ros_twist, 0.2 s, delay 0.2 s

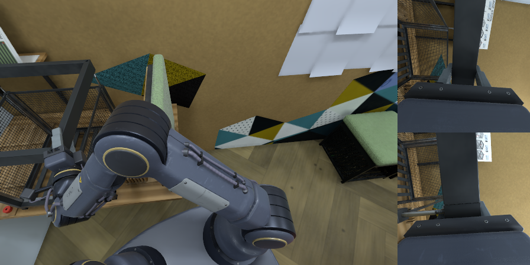R 469 233 427, 99 10 2, -2 0 100, 50. L 485 456 428, 100 -8 6, -6 1 100, 50. Base. Camera 40 -24 881, 53 -22 -82, -38 -92 0

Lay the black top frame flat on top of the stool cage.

right_twist: {linear: {x: 0.000, y: 0.005, z: -0.028}, angular: {x: -0.01, y: 0.03, z: 0.01}}
right_gripper: {position: 0.035}
left_twist: {linear: {x: 0.001, y: -0.001, z: -0.025}, angular: {x: 0.00, y: 0.00, z: 0.00}}
left_gripper: {position: 0.035}
cmd_vel: {linear: {x: 0.000, y: 0.000}, angular: {z: 0.00}}
